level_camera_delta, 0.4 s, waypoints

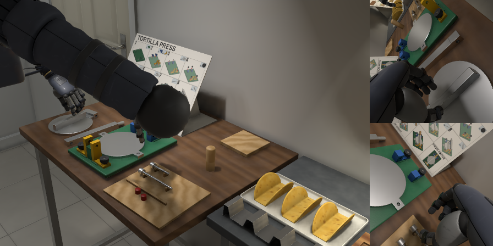R -112 569 1035, 0 100 0, 40 0 92, 18, tips 15 24 124, 15 70 125, 6 43 74, -10 41 66, -21 39 60. L -415 637 1347, 17 97 19, -75 0 66, 30, tips 15 -25 124, 21 -69 125, 4 -69 125, -12 -70 122, -28 -72 109. Base. Camera 699, 0 46 89, 100 0 0

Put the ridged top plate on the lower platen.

R500500500500500500501t500500500i500500500m500500500r500500500l500500499 L501532499501501500500t500501500i500500500m500500500r500501500l500500500 B500500500
